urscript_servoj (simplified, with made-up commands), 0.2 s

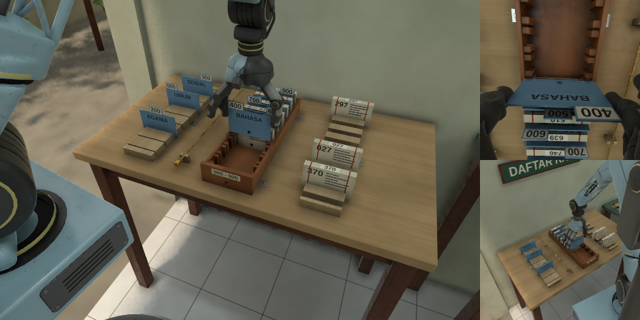R joints 25 30 22 115 -17 38 -90, 638 -71 130, -1 1 -100, -13 99 2, 121, tips 0 -74 176, 30 100 173, 0 71 179, -30 102 173. Torso joints 496. Base. Camera -18 -456 613, 65 41 -64, 52 -85 -2
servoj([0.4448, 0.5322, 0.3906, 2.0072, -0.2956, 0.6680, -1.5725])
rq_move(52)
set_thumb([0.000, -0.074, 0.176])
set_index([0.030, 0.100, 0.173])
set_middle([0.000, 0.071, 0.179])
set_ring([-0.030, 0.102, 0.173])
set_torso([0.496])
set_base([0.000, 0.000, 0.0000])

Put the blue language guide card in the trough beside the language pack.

servoj([0.4371, 0.5398, 0.3820, 2.0103, -0.3065, 0.6511, -1.5635])
rq_move(77)
set_thumb([0.000, -0.069, 0.177])
set_middle([0.000, 0.063, 0.180])
